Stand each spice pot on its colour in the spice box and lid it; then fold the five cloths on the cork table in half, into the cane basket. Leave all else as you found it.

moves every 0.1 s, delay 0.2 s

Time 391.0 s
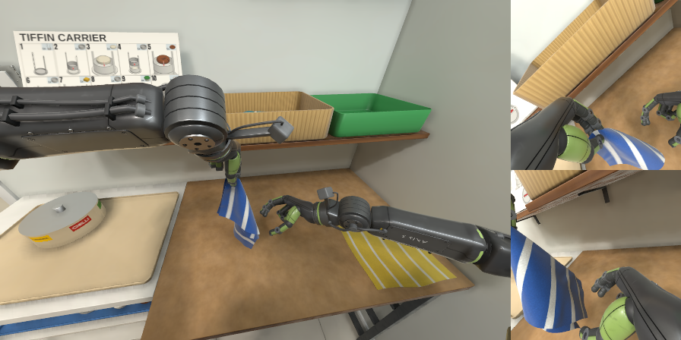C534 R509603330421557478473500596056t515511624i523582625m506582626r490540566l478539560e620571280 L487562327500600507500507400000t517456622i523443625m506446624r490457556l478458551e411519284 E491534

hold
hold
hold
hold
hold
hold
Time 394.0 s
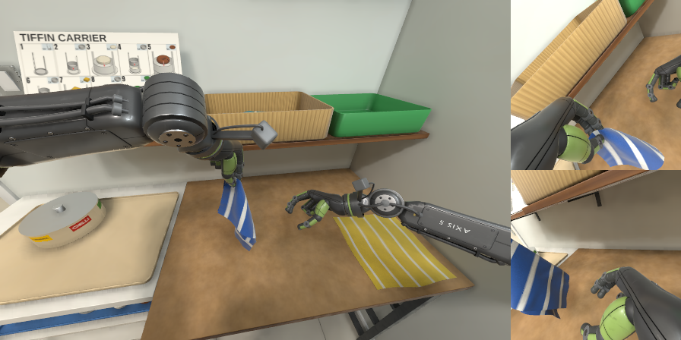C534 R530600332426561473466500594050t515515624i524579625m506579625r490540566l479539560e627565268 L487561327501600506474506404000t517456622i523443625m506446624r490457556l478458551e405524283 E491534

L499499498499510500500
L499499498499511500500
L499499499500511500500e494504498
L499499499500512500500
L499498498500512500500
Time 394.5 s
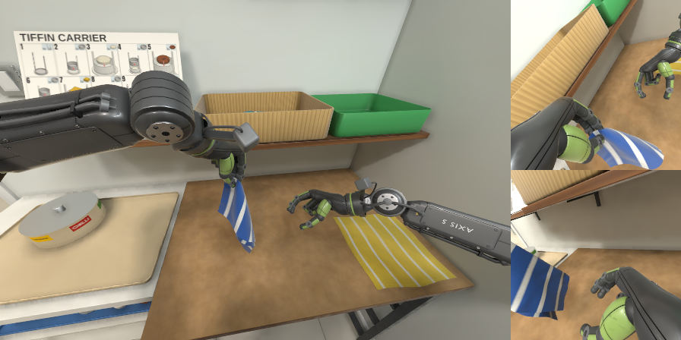C534 R530600332426561473466500594050t515514624i524579625m506579625r490540566l479539560e627565268 L487561327502600505453505412000t517456622i523443625m506446624r490457556l478458551e401528283 E491534

L499499498499512500500
L499499498499512500500
L499499498500512500500
L500498498500513500500
L500498498500513500500
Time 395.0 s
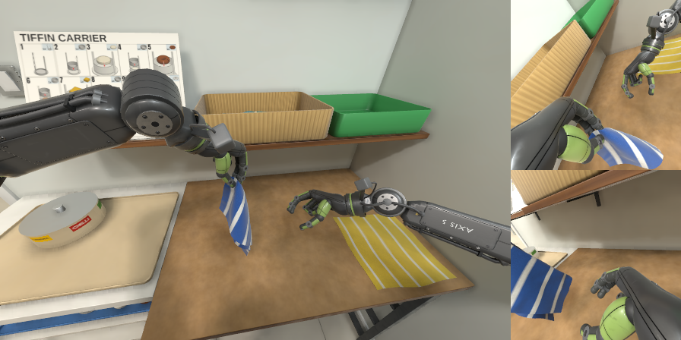C534 R530601332426561473466500594050t515514624i524579625m506579625r490540566l479539560e627565268 L487561326502600504434504425000t517456622i523443625m506446624r490457556l478458551e399532283 E491534

L499499498500513501500
L499499499500513501500
L499499499499513500500
L499499498499512500500
L499499498500512500500
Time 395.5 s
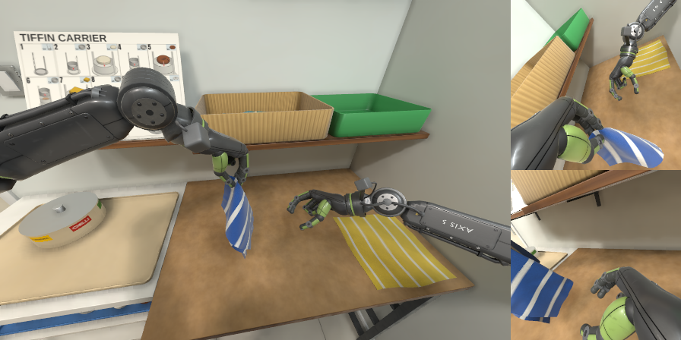C534 R530601332426561473466500594050t515514624i524579625m506579625r490540566l479539560e627565268 L488561326502600503419503442000t517456622i523443625m506446624r490457556l478458551e399536285 E491534

L500498498500512500500
L500498498499512500500
L499499498499512501500
L499499498500512501500e504501503
L499499498500511500500
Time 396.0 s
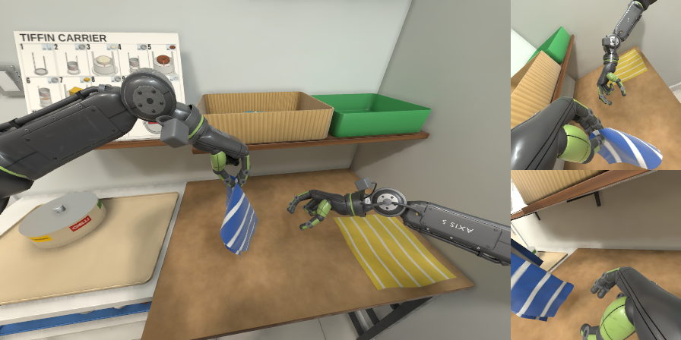C534 R530601332426561473466500594050t515514624i524579625m506579625r490540566l479539560e627565268 L488561326502600502408502462000t517456622i523443625m506447624r490457556l478458551e400540287 E491534

L499499498500510500500
L499499498500510500500
L499498499500510500500
L499499499499509500500
L500499498499509500500
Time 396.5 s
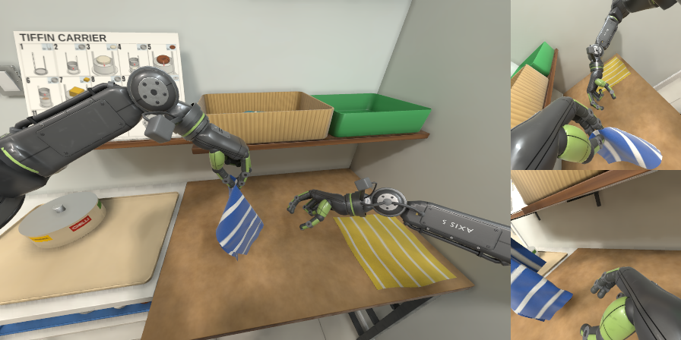C534 R530600332426561473466500594050t515514624i524579625m506579625r490540566l479539560e627565268 L488560325501600502401502484000t517456622i523443625m506447624r490457556l478458551e402542289 E491534

L499499498500509500500
L499498498500509501500
L499498499500508501500
L500499498500508500500
L499499498500508500500
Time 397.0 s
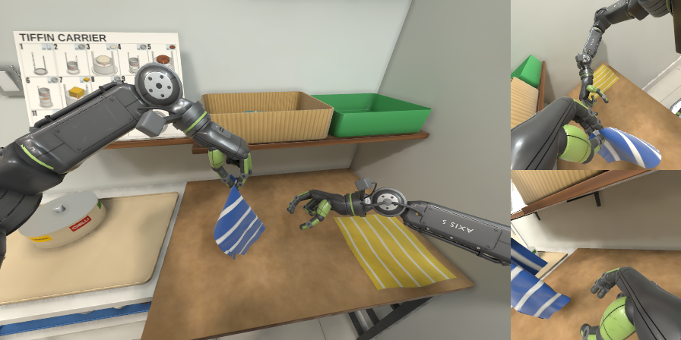C534 R530600332426561473466500594050t515514624i524579625m506579625r490540566l479539560e627565268 L488560325500600501400500499000t517456622i523443625m506447624r490457556l478458551e406543291 E491534

L499499499500507500500
L499499499500504500500
hold
hold
hold
